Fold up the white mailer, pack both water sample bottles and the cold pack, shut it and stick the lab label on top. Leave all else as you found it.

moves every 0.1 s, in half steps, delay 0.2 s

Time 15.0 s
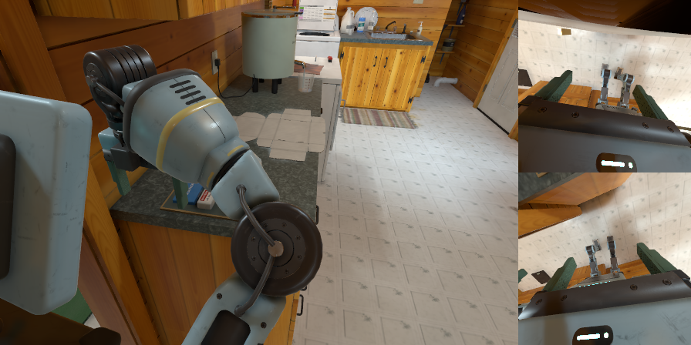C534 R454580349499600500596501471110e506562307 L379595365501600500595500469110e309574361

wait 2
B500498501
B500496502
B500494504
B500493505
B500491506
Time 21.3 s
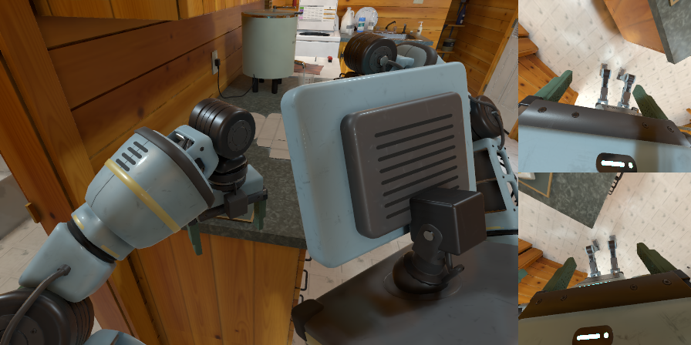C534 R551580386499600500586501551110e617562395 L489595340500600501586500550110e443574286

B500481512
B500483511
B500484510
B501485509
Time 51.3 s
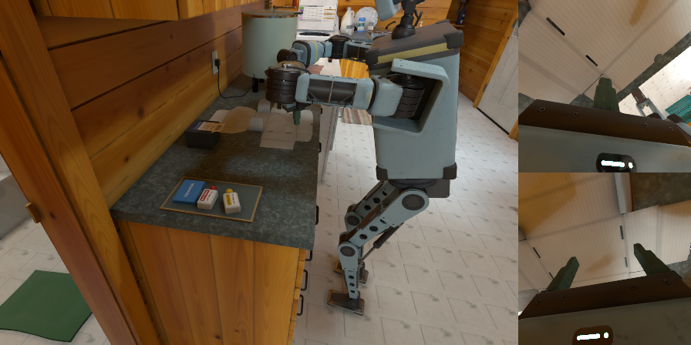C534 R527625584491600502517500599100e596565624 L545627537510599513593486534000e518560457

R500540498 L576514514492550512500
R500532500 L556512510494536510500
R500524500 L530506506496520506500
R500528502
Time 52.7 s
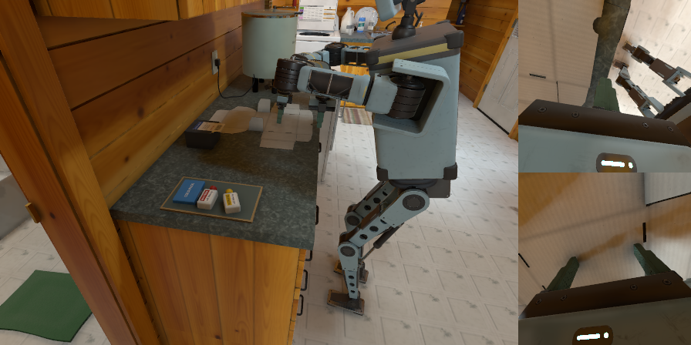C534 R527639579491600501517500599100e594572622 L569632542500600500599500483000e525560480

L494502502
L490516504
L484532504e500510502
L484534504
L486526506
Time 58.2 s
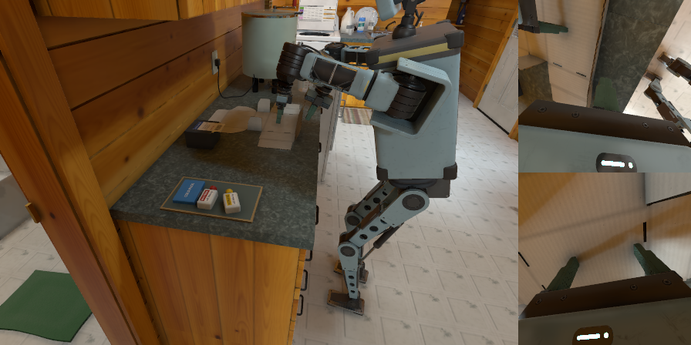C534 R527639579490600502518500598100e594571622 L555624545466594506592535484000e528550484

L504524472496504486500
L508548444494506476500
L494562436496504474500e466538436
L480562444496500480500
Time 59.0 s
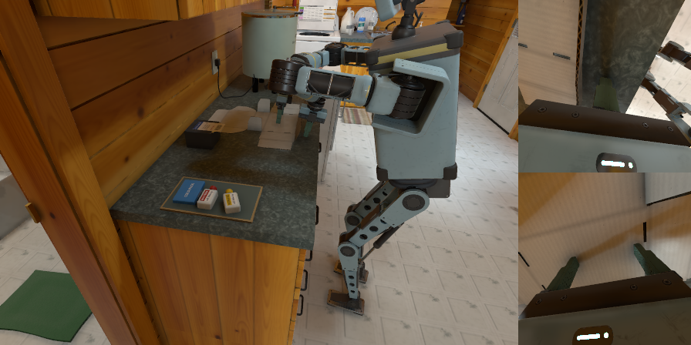C534 R527639579490600501518500598100e594572622 L551638529483598504596518481000e521558468

L440502502510502490500
L446502516514502488500
L452502532518502486500
L456502544518502484500e498516480
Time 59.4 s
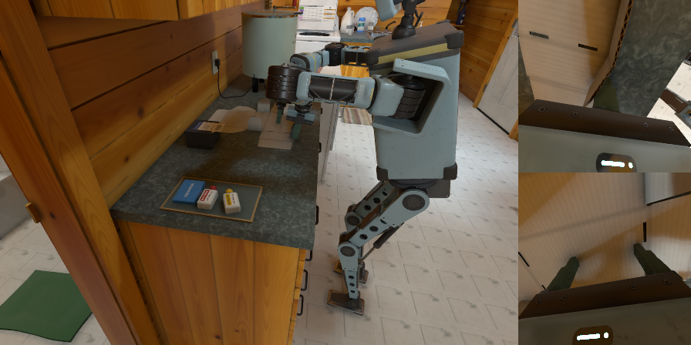C534 R527639579490600502518500598100e594572622 L539638526488599510597513480000e518559454

L470502550516500482500e500516500
L484502556512500484500
L500502554508500488500
L510500548504500492500
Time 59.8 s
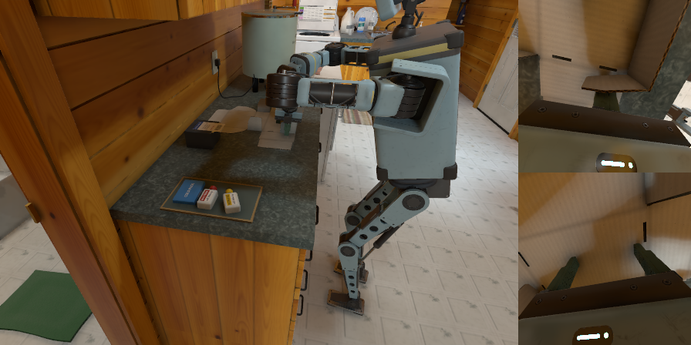C534 R527639579490600502518500598100e594572622 L532638535500598521598504481000e517563450

L518500540
L524502534
L526502524
L524502516
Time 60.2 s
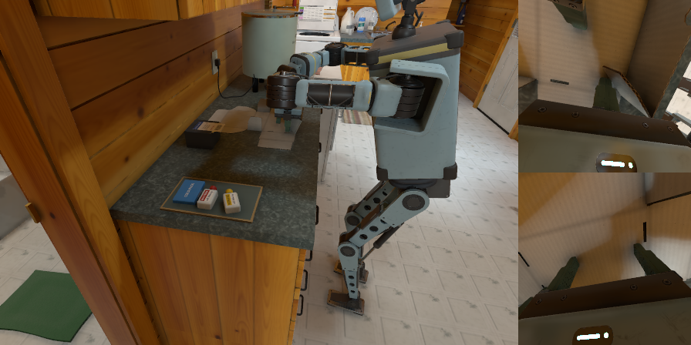C534 R527639579490600502518500598100e594572622 L534638544505597524598500480000e518566457

L520502510
L512500504
L488500494
L466498482e494494472
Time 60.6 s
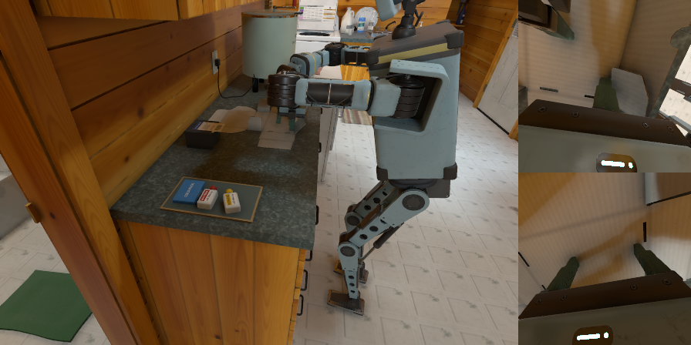C534 R527639579490600502518500598100e594572622 L539638547504597524598500481000e519566461

L460494468e492490460
L470484460e494486454
L492456462e496472454
L508424468500496498500e498454460
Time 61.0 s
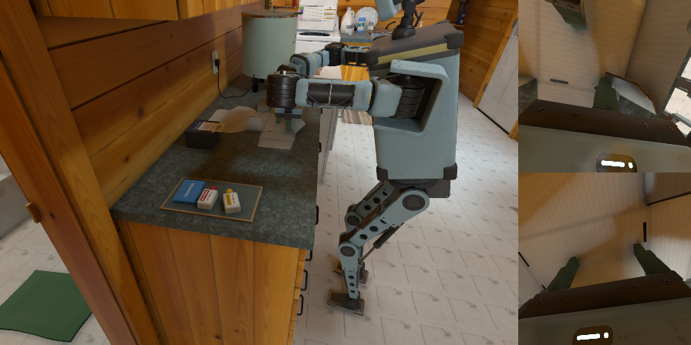C534 R527639579490600501518500598100e593572622 L534637542505597524598500480000e518565457

L508412480494476496500e502446484
R504520502500498498478 L494418494486452492510e506448506
R500476510 L472444508484440490508e508462524
R494426520500498498461 L454478514484438490512e506480530
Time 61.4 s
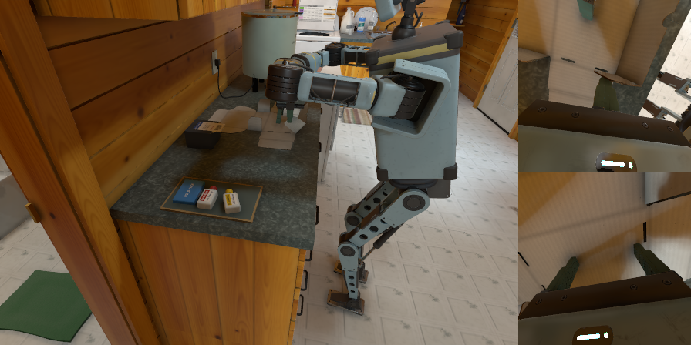C534 R527639579490600502518500598100e594572622 L534621536504597522600498492000e518557449

R476388542 L442498516484438490500e506490536
R468398558500500498479 L440504516484440490507
R462434560498500486500 L444506514486448490500
R464472552496502474500 L452508512488458492500
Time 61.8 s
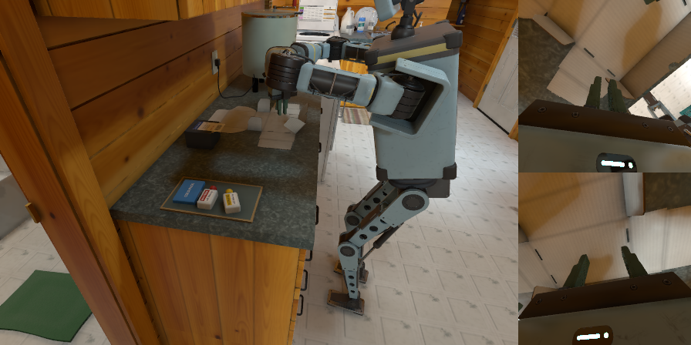C534 R524622585491600501518500598052e595565623 L524616539504599512592492538020e519551455

R464486544494502470494 L456508512490460494507
R468490538496502472500 L456506512490458494500
R474496532496502476500 L456506512488456494500
R482500524496502480500 L450506514488454494507
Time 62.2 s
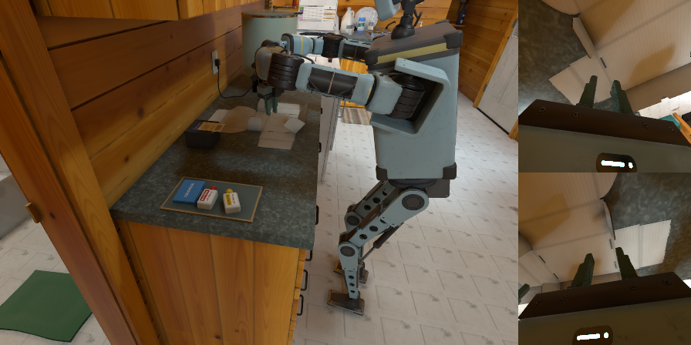C534 R516615596509600498518501598040e588561616 L514616542507600505574491567028e520552462

R490502514 L444508516486448492500
L440508516486444492506e518516564
L444506516486446492500e526518570
L454502514488456494500e528522564
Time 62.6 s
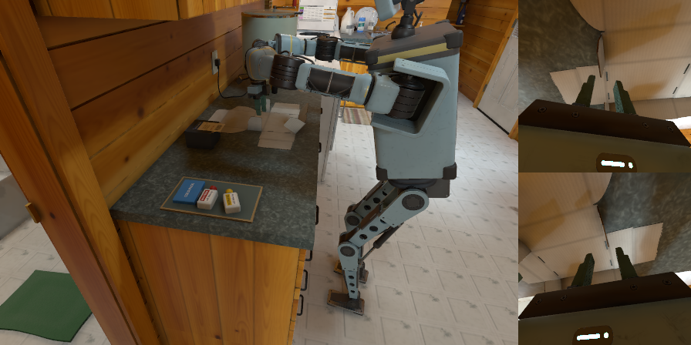C534 R513614600520598495519501598040e579562603 L503617545513599499544495590040e522555471

L474502506494476498500e516512538
hold
hold
hold
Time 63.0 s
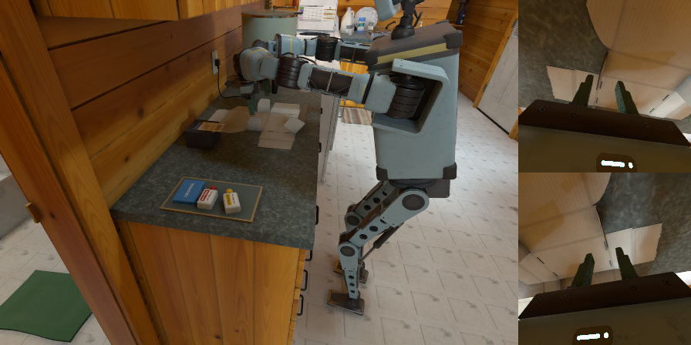C534 R513615601520598496519500598040e579562603 L495618547517598496520501598041e527559484

hold
hold
hold
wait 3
R500504498 L502500498
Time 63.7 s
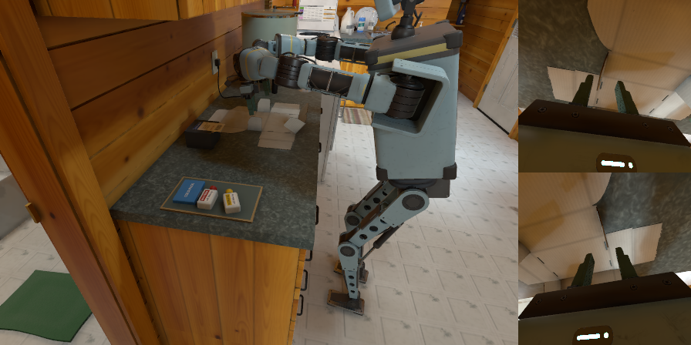C534 R513615600520598496519500598040e579562603 L495618547517599496520500598041e527559483

hold
hold
hold
L510532498500500498486
L516562496500500496480
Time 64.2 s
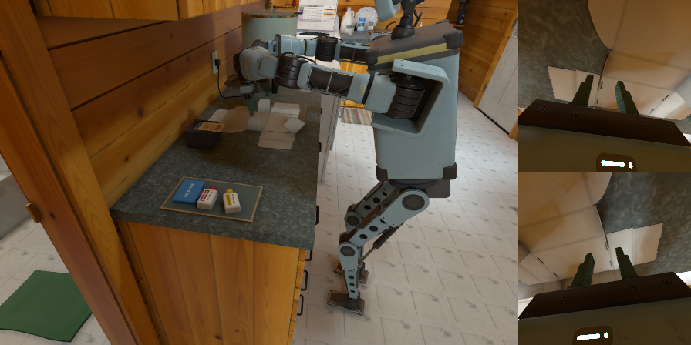C534 R513615600520598496519500598040e579562603 L495618546516599496520500598041e526558483

L514564494
R500500500 L510540496500498498479
L506520498
hold
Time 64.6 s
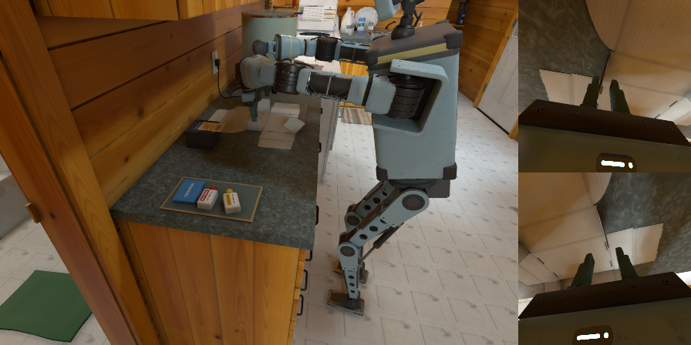C534 R513615600520598496519500598040e579562603 L497627546518598496520500598021e525563481

hold
L502506500500500502500
L506504498502500516500
L510500498506502532500e482458456
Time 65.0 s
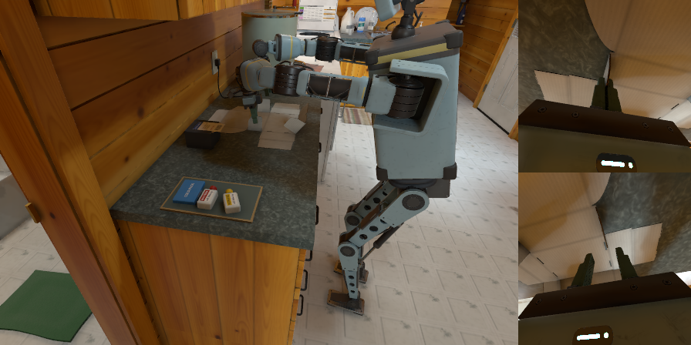C534 R513615600520598496519500598040e579562603 L498629545519598497519500598002e525564481

R502510500500500498489 L514500496508502542500
R508534500 L516500496508500548500
R512552498500500498489 L518500494510500552500
R512548500500500498500e508518514 L520502494510502554500
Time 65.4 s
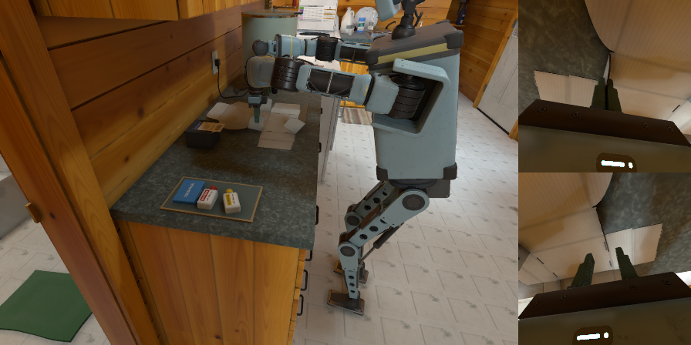C534 R513616600520598496519500598034e579562603 L500628545499600500519500598002e522557473

R508536498500500498497e504510508 L522502494510502552500
R506526498e504510506 L522504494510502552500
R504520500500500500480e504510504 L520506494508502544500
Re502502502 L512506496504500524500
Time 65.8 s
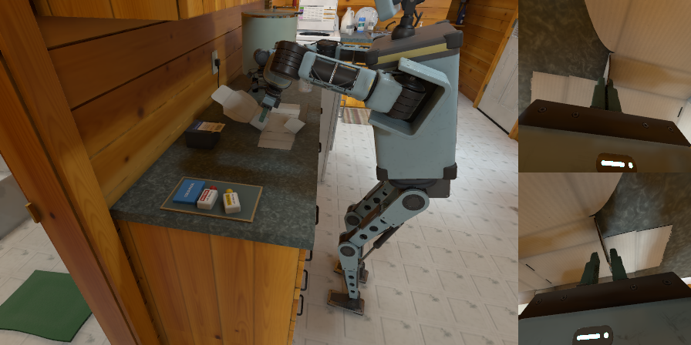C534 R516625600522597496519500598020e580567606 L504626544461592507519500598002e523546469

L504506498500500506500
R500504502
R500504502500500498500 L500506500498500500520
hold
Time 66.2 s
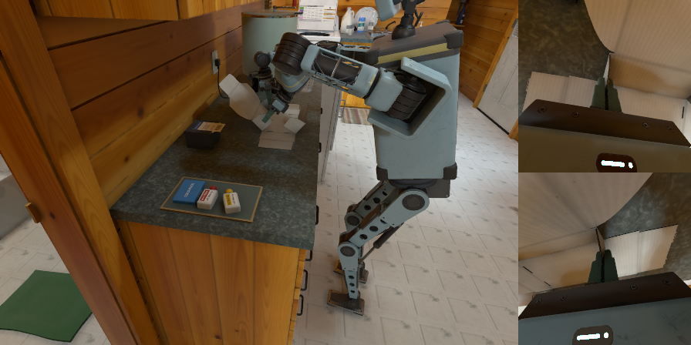C534 R516627599522598496519500598002e581567606 L507626544444582511519499598002e525543472

hold
hold
R502506500502500506500 L506486498
R506508500504500520500 L526458494e508466492
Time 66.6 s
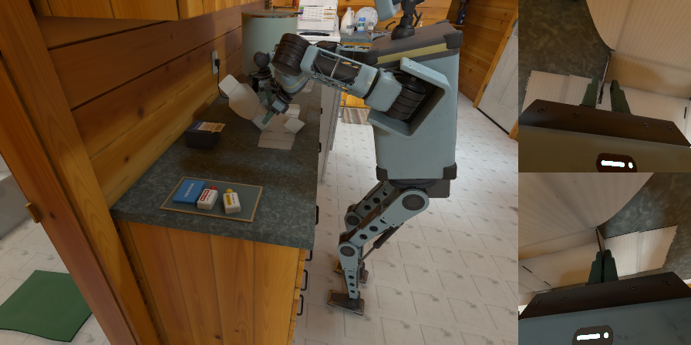C534 R516627599523597496519500598002e580568606 L507627544444582511519500598022e525543472

R512510500506500532500 L544434492500500500509e514448490
R516512500508500538500 L560440488498500488500e510454480
R516512500508500540500 L570460482494500470507e502474474
R516514498508500542500 L566478480492500464500e496490474
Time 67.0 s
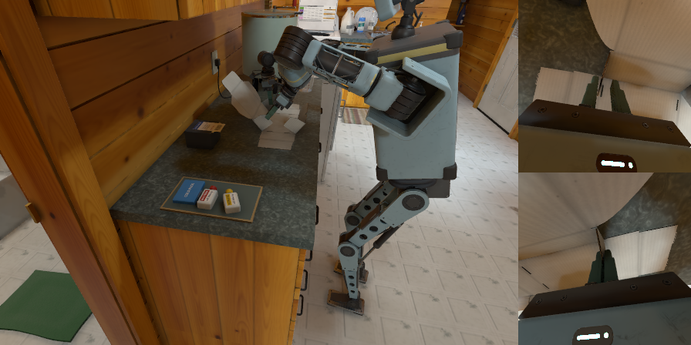C534 R518627599511599498519500598002e586567615 L512619542444582511519500598029e526537471

R518516498508500542500 L556492482492500468500e494500480
R518518498508500542500 L534500490496500480500
R518518498508500540500 L512500498
R516520498508500540500
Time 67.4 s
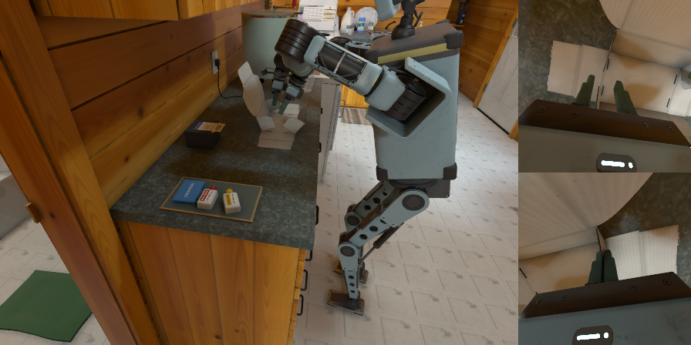C534 R521628599479598505519500598002e601566628 L526613539463593507519500598036e526534466

R516520498506500538500
R512518496504498524500
R506516498
R502514498500500498500
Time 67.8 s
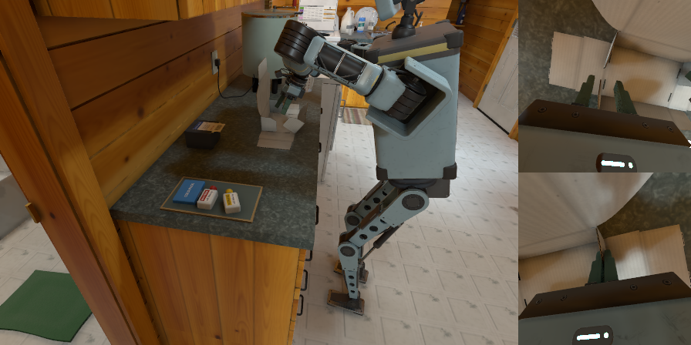C534 R524631598449586510520500598002e614570636 L527613538466594507519500598036e526534465

hold
hold
hold
hold
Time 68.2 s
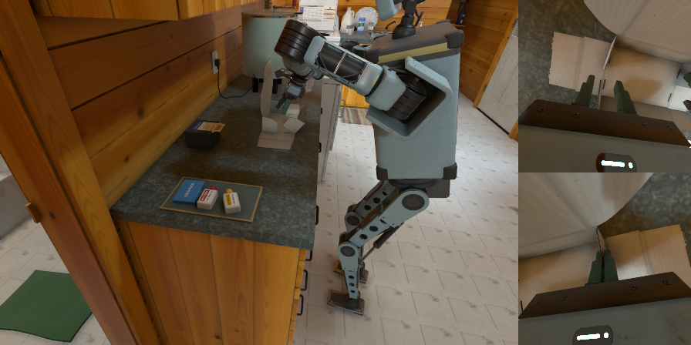C534 R525631598445583511520500598002e615572636 L528613538466594507519500598036e526534465

hold
hold
L498500502
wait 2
L504540500502500512500
L510578500504500526500
L510590500506502528500e506532554
R500514498498498496500 L502576500506502522500
L498560500504500514500
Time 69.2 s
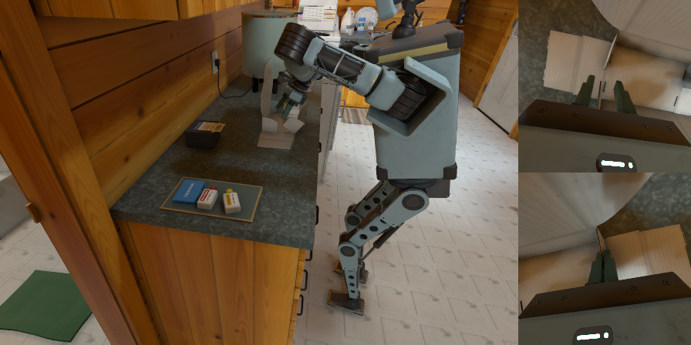C534 R525631598445583511520500598002e615572636 L528621538458590508519501598036e526537470

L494544502502500508494
L480524504500500504500
L468508508500500502489
L462506510e498502496
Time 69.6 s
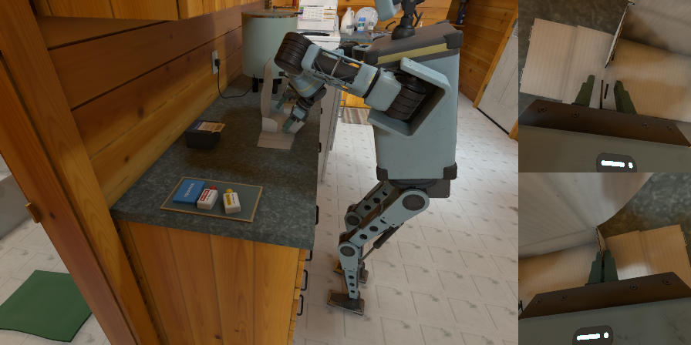C534 R525631598445583511519500598002e615572636 L529635539447584511520500598035e527544478

L462510510500500500494e498504498
L462514512e496508498
L464516510500500500482
L478512508
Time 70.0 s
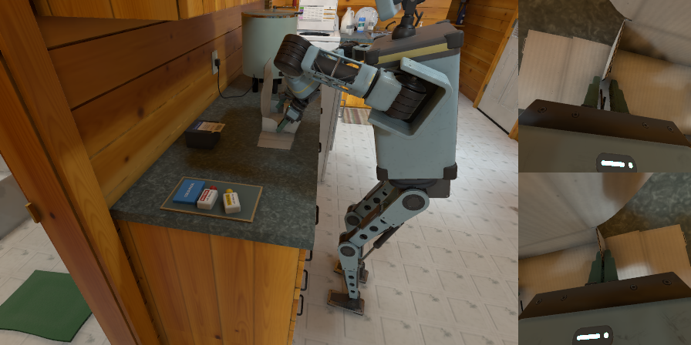C534 R525631598445583511520500598002e615572636 L522636540447584511520500598018e526545477

hold
L492506502
hold
hold
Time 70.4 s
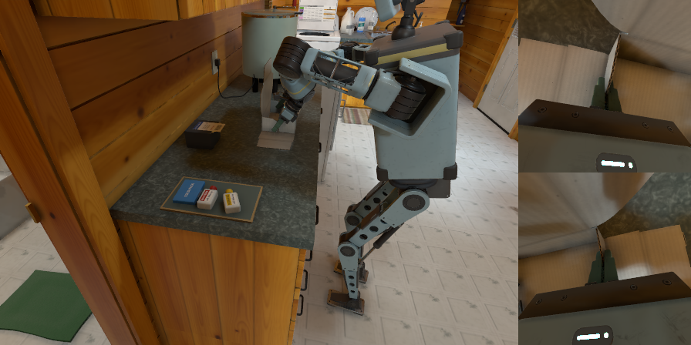C534 R525631598445583511519500598002e615572636 L518637542448585511520500598003e525546476

R500514498498500496520
hold
hold
hold
R514478498
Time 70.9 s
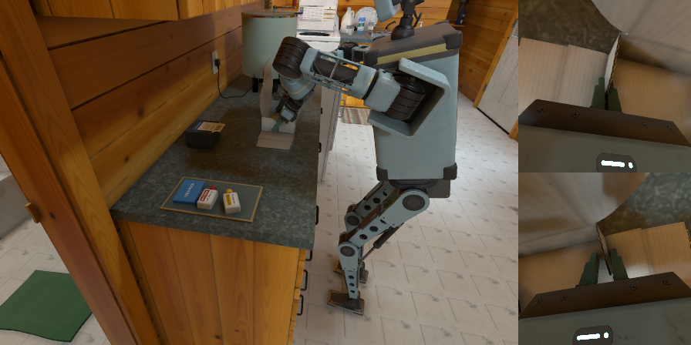C534 R525633598446584511520500598022e615573636 L517637542448584511520500598003e525546476

R536442496e528466514
R562428500498500490495e540452518
R582444512494500470500
R594464524492500454491
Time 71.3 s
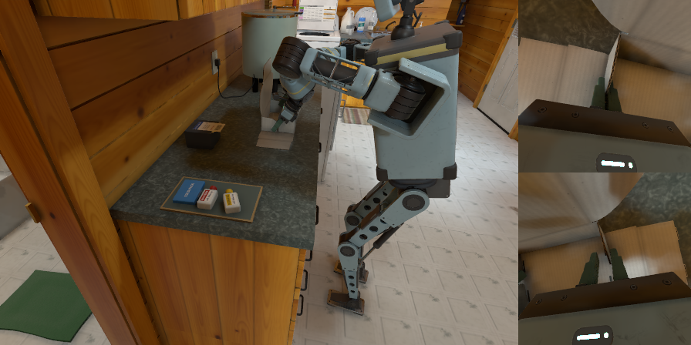C534 R530625597447584510519500598022e618569638 L517637542448584511520500598003e525546476

R600478530490500446500
R602490522488500444492
R596504504488500446500
R574536496492500456500e500502500
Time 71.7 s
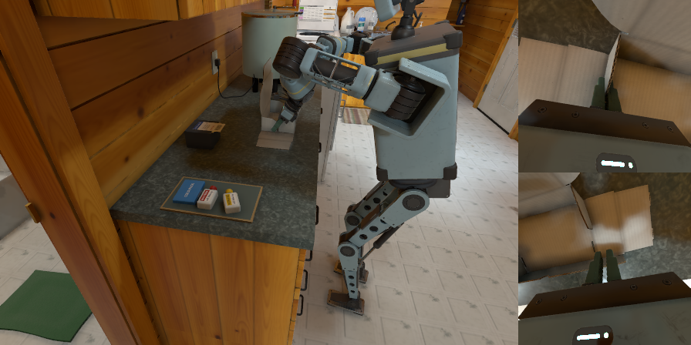C534 R550617602476597505519500598001e626562641 L517637542448584511520500598003e525546476

R536578496e492520498
R502586502
R478560512
R468524514
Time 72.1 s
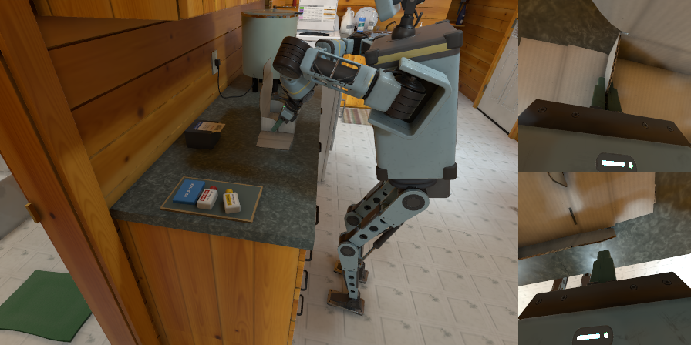C534 R562628602500600500519500598000e627562641 L517637542448584511520500598003e526546476

R472508508
R474502502
R466502500
R456502496
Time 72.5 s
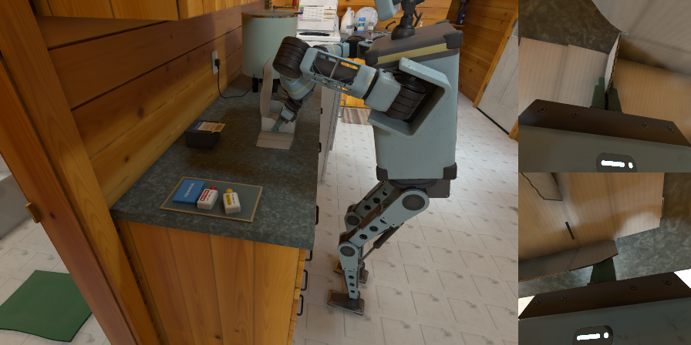C534 R557633604500600500519500598000e623566640 L517637542448584511520500598003e525546476

R450500490
R450500480
R456500466 L498506500500502502500
R466502458e456496476
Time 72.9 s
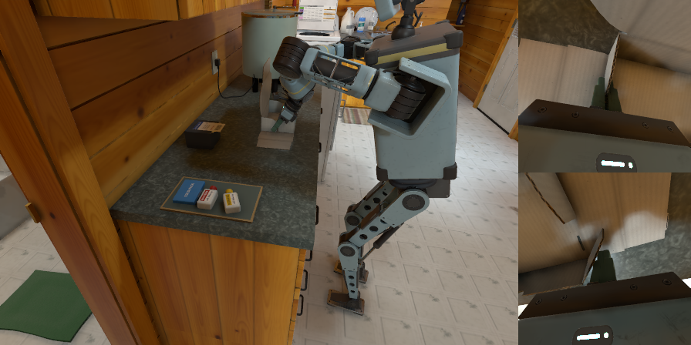C534 R548633602500600500519500598000e616566637 L517637542447584510519500598003e526546476

R478502458
R488500458
R500502456
R510500458
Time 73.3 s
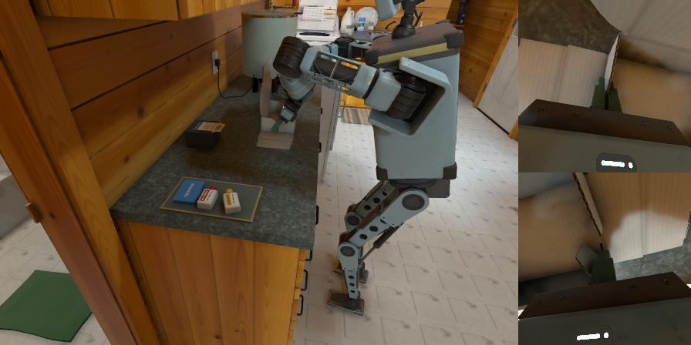C534 R541633594500600500519500598000e607566632 L517637542447584510519500598003e526546476

R518500464
R520500472
R518500482
R506484496
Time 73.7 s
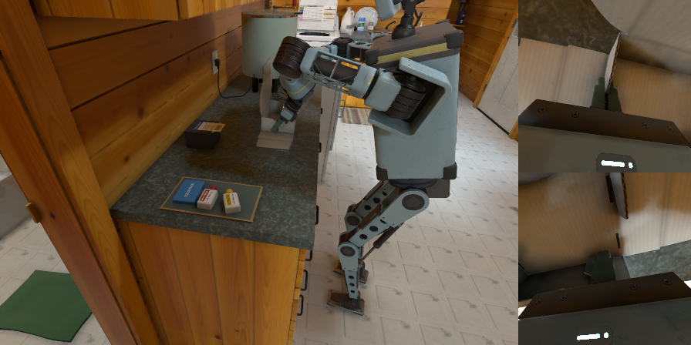C534 R544633585500600500519500598000e604567631 L517637542447584511520500598003e526546476

R490458512 L498506498
R478432532e504462502
R478416548
R486432570
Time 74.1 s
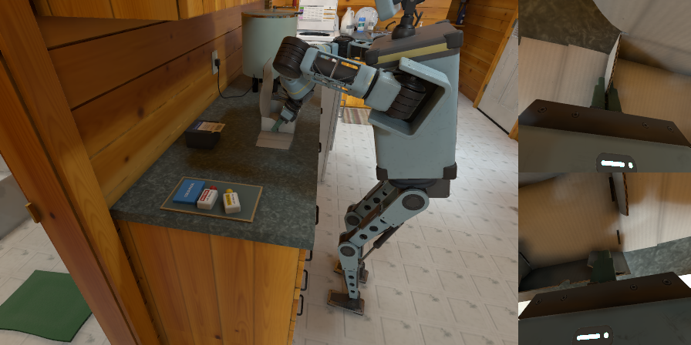C534 R544627586500600500519500598000e605565631 L517637542448584511520500598003e526546476

R492472594
R498504610
R498514616
R498518612e528506514
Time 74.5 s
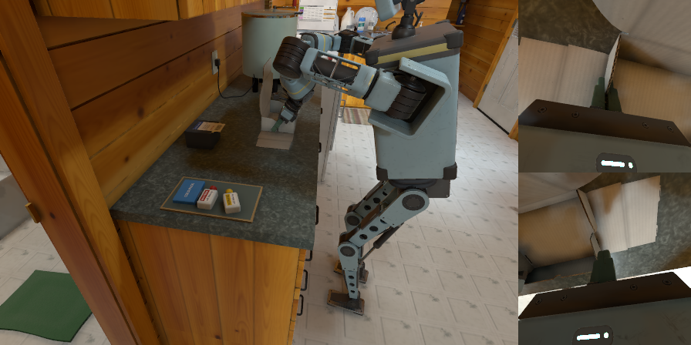C534 R541616602500600500519500598000e610559634 L517637542447584511520500598003e526546476

R498528610e520508510
R500538598500502500500e514516508
R500552580e506522504
R500554560
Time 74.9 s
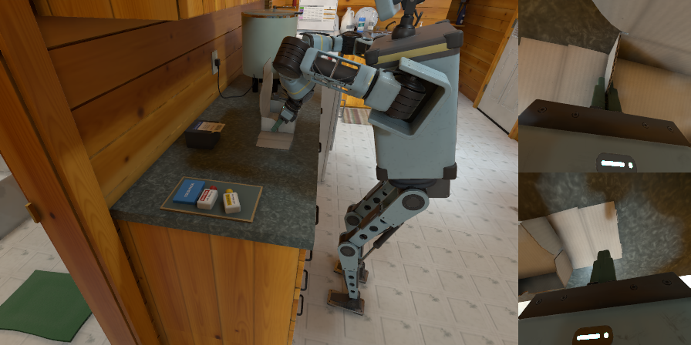C534 R541621626500600500520500598000e616561637 L517637542447584511520500598003e526546476

R500544542
R500528524
R500514512
hold
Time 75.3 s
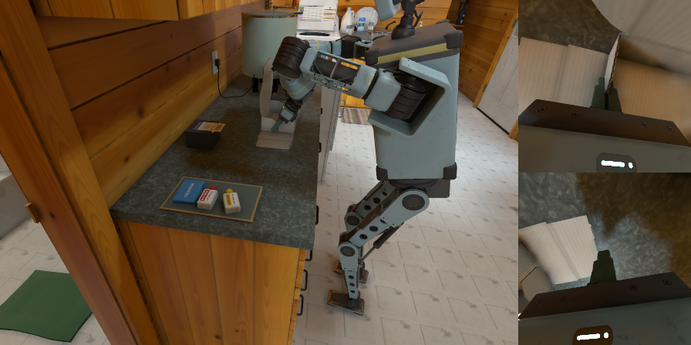C534 R541631638500600500520500598000e617566637 L517637542447584511520500598003e525546476

hold
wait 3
R498498500
hold
hold
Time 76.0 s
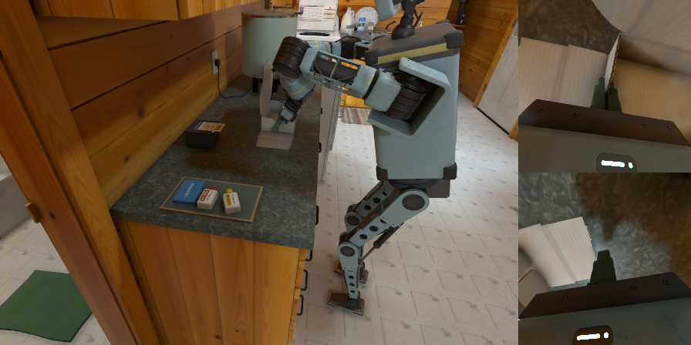C534 R541632639500600500520500598000e617567638 L517637542447584511520500598003e526546476

hold
R496518498
R494534494
R494538494
R496528496500498500500
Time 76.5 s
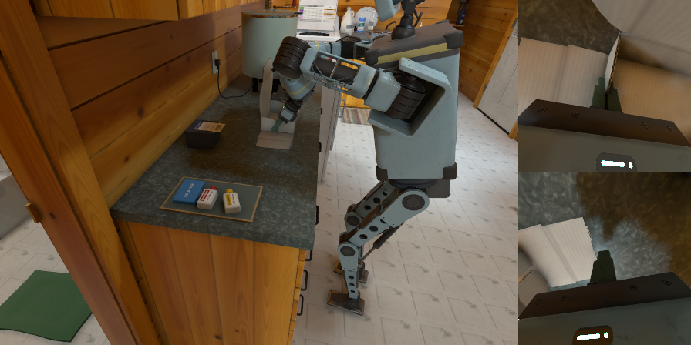C534 R541633639500600500520500598000e617567637 L517637542447584511520500598003e526546476

R498520496
R498514498
R498508500
R498506500
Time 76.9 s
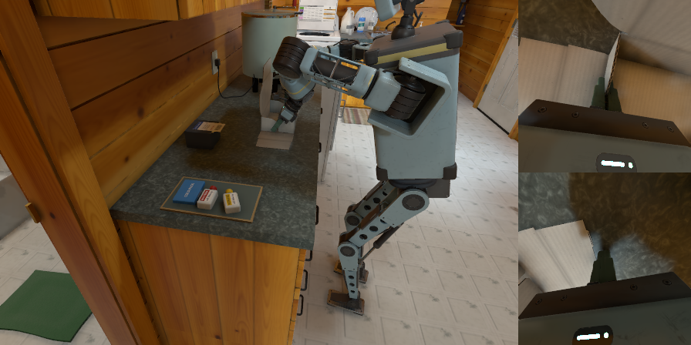C534 R540639637500600500519500598000e615570637 L517637542447584511520500598003e526546476

hold
hold
R496504490
R494502480500500502500
R494496480502500512500
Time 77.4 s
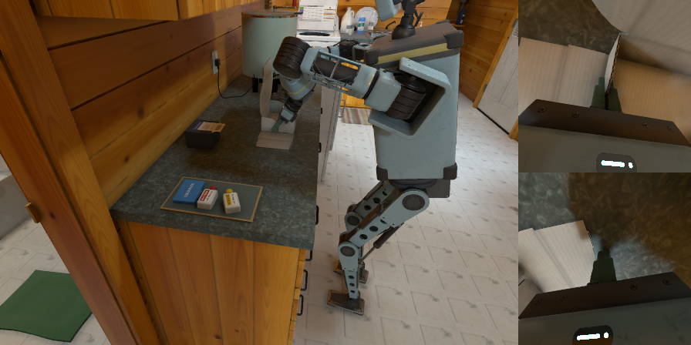C534 R540639637500600500520500598000e615570636 L517637542447584511520500598003e526546476

R496488490504500522500
R496480490500500528500
R496476488494500528500
R496476486482500520500e538494512
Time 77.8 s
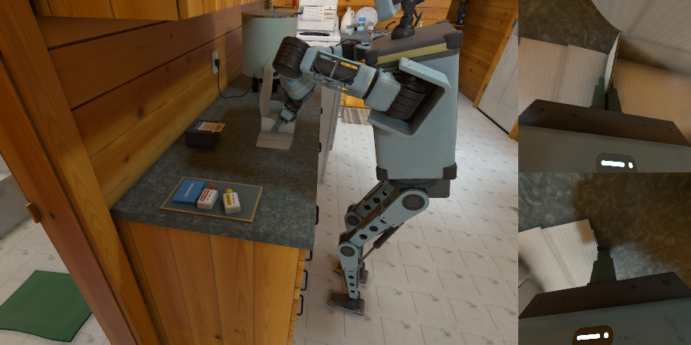C534 R540638635490599503520499598000e619570638 L517637542447584511520500598003e525546476

R496476482470500512500e524496508
R492478476462500510500
R492482470458500510500
R490482462454498510500
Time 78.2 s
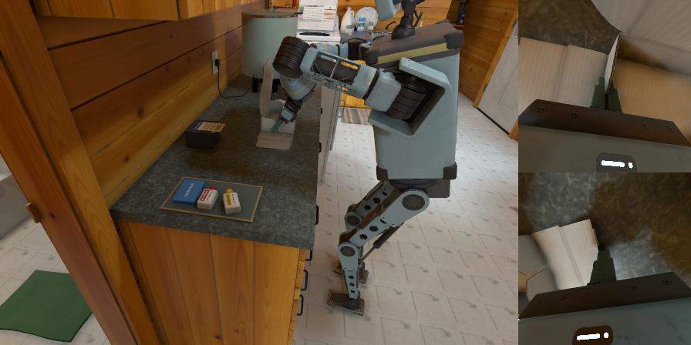C534 R539633634477597489520515597000e627569641 L517637542447584511520500598003e525546476

R490488456450498510500
R490506452452498508500
R490516462458500508500
R492530466464500508500
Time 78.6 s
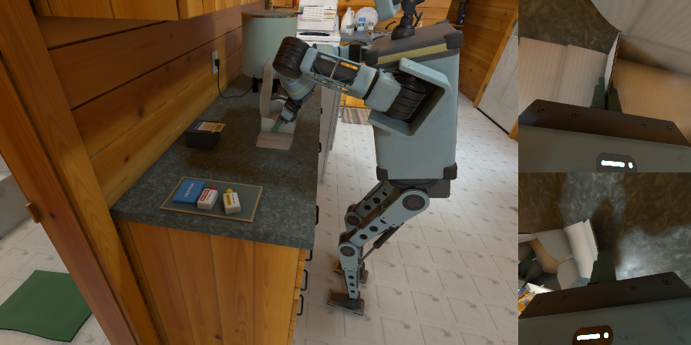C534 R538629627471586459517547587000e629573642 L517637542447584511520500598003e525546476

R494538472472500506500
R494534466482498502500
R492526456490498500516
R492508456492498500500e496502498
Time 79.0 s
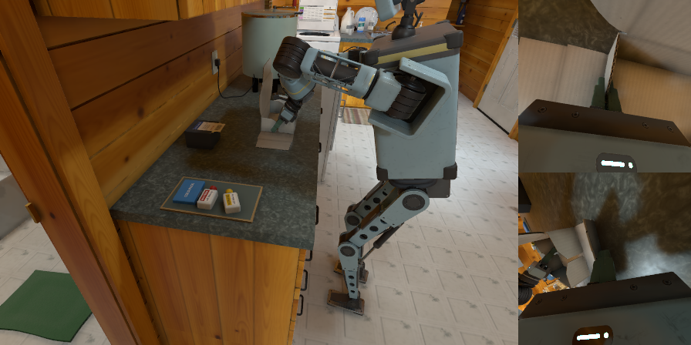C534 R537633624466573441515566573000e629580641 L517637541447584511520500598003e525546476

R492494458490496500535
R488476464490498502500
R492470468492500502530
R492476462494500502500
